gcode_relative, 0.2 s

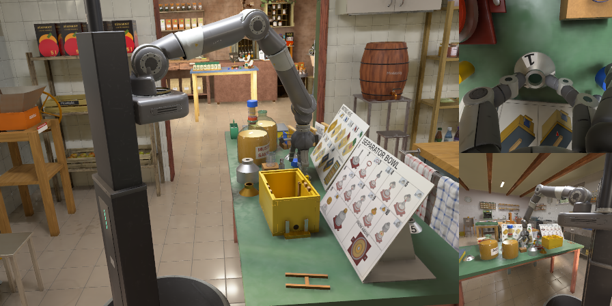R 651 -153 38, 0 0 -100, 57 82 0, 32, tips 0 -29 175, 30 114 165, 0 26 177, -30 113 166. Base. Camera -428 -1214 629, 52 79 -32, 82 -56 -4

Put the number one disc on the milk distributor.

G91 G1 X0.2 Y-0.7 Z1.7 A0.0 B0.0 C0.0 S16.8
M100 (index) 0.0 -4.5 2.7
M100 (middle) 0.0 -1.0 0.1
M100 (ring) 0.0 -3.2 1.8
